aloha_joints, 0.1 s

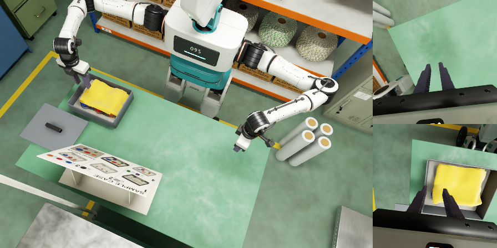R joints 112 83 -105 104 -86 96 21, 391 -458 117, 0 0 -100, -1 100 0, 46. L joints 128 68 -122 116 103 -88 124, 390 328 131, 0 0 -100, 98 -17 0, 24. Torso joints 301. Base. Camera 858 182 1171, -41 -9 -91, -39 92 8
[2.228, 1.186, -2.125, 2.028, 1.806, -1.530, 2.166, 0.19, 1.958, 1.447, -1.834, 1.816, -1.495, 1.675, 0.362, 0.36, 0.301, 0.000, 0.000, 0.000]

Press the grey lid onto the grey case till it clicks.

[2.228, 1.186, -2.125, 2.028, 1.806, -1.530, 2.166, 0.19, 1.957, 1.446, -1.835, 1.816, -1.495, 1.674, 0.362, 0.36, 0.301, 0.000, 0.000, 0.001]
